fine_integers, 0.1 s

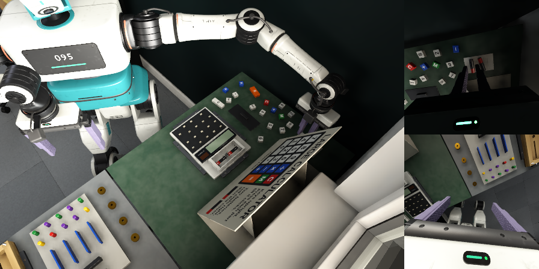R 373 8 254, 0 0 -100, 0 -100 0, 128. L 308 744 47, 0 0 -100, 85 53 0, 23. Base. Camera 781 333 905, -52 4 -85, 13 99 -3
37254,775,25434,-31413,8,3,12800,30782,74426,4733,15256,27441,-19,2341,0,0,0

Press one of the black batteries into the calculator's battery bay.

37256,774,25431,-31412,7,3,12800,30782,74426,3533,15136,27507,-19,2341,-22,0,0
